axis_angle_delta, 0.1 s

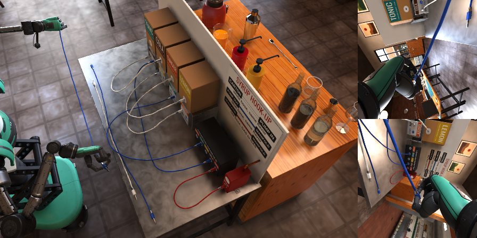R 493 -421 1074, 30 -81 -50, 93 36 -1, 2, tips 18 35 107, 18 59 109, 6 45 63, -10 43 56, -22 42 51. L 502 592 1071, 33 80 -50, -92 38 0, 3, tips 18 -35 107, 18 -59 108, 7 -46 63, -10 -43 55, -22 -42 50. Base. Camera 571 -1007 2192, 22 51 -83, 91 -41 0

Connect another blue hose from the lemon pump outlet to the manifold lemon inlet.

right position: 0.1 0.0 -0.1; rotation: 0.54 0.83 0.16 0.1; gripper: 0.0; thumb: 0.1 1.2 -0.8; index: 0.2 -1.1 -0.6; middle: 0.0 0.0 0.0; ring: 0.0 0.0 0.0; little: 0.1 0.0 -0.1
left position: 0.1 0.0 0.0; rotation: 0.22 0.96 -0.19 0.1; gripper: 0.0; thumb: 0.1 -1.1 -0.6; index: 0.2 1.0 -0.6; middle: 0.0 0.0 -0.1; ring: 0.0 0.0 0.0; little: 0.0 0.0 0.0
base: 0.9 -0.5 0.0
